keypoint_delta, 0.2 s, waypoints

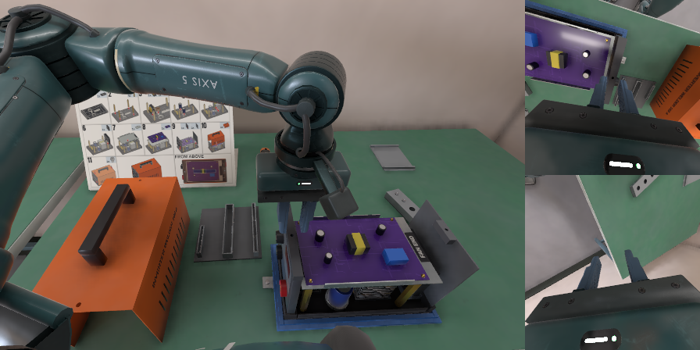R 476 227 56, 13 91 39, 6 -40 91, 43. L 48 304 235, -1 100 0, -100 -1 -5, 22. Base. Head 17 41. Camera 1297, 0 66 75, 100 0 0

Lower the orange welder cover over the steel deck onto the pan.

R500500500 L401472512482500500518501501 B500500500
